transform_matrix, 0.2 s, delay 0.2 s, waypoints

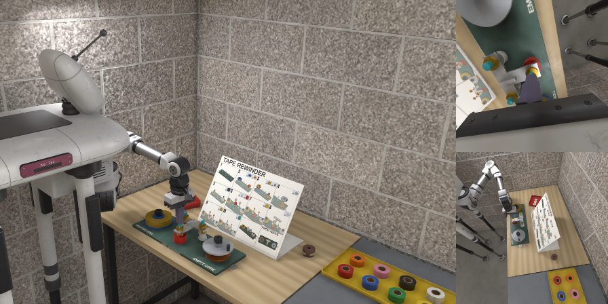R 542 -58 110, 1 0 -100, -100 8 -1, 0. Base. Camera -472 -1221 996, 69 63 -36, 68 -73 3
matrix: -0.081 -0.997 0.011 0.542 -0.997 0.081 -0.001 -0.058 0.000 -0.011 -1.000 0.110; gripper: 0.000
base: 0.000 0.000 0.000

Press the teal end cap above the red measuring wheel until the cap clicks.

matrix: -0.082 -0.997 0.004 0.542 -0.997 0.082 0.000 -0.058 0.000 -0.004 -1.000 0.115
